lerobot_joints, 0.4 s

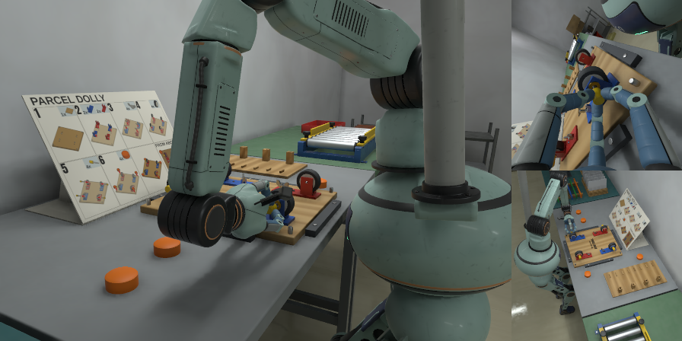R joints -55 59 106 -33 89 0, 203 145 861, -5 -97 -25, 2 24 -97, 10, tips 0 -12 145, 13 8 145, -11 7 145. Torso joints 273. Base. Camera -72 805 1114, 41 -88 -24, -91 -42 2
{"j1.pos": -55.4, "j2.pos": 58.6, "j3.pos": 105.7, "j4.pos": -32.5, "j5.pos": 88.7, "j6.pos": 0.0, "grip.pos": 7, "thumb_x.pos": 0.0, "thumb_y.pos": -11.5, "thumb_z.pos": 144.6, "index_x.pos": 12.9, "index_y.pos": 7.9, "index_z.pos": 145.4, "middle_x.pos": -10.7, "middle_y.pos": 7.2, "middle_z.pos": 144.6, "t1.pos": 272.9, "forward.pos": 0.0, "left.pos": 0.0, "turn_left.pos": 0.0}

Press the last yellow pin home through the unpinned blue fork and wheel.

{"j1.pos": -54.3, "j2.pos": 57.9, "j3.pos": 108.1, "j4.pos": -33.6, "j5.pos": 87.1, "j6.pos": 0.7, "grip.pos": 28, "thumb_x.pos": 0.5, "thumb_y.pos": 20.8, "thumb_z.pos": 120.3, "index_x.pos": -27.3, "index_y.pos": -17.0, "index_z.pos": 100.7, "middle_x.pos": 28.8, "middle_y.pos": -14.3, "middle_z.pos": 103.9, "t1.pos": 272.9, "forward.pos": 0.1, "left.pos": -0.1, "turn_left.pos": 0.0}
